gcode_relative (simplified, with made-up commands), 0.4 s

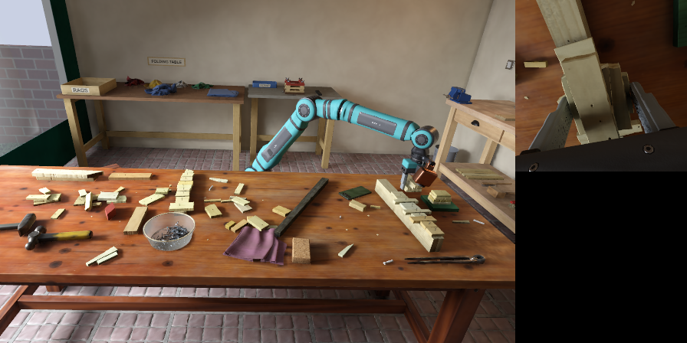R 656 657 902, 0 -1 -100, -4 100 -1, 65. Base. Camera 1885 -19 1543, -90 1 -44, -1 100 4

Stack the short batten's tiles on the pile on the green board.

G91 G1 X-12.2 Y84.5 Z-3.2 A0.2 B-0.1 C-0.5 S55.2
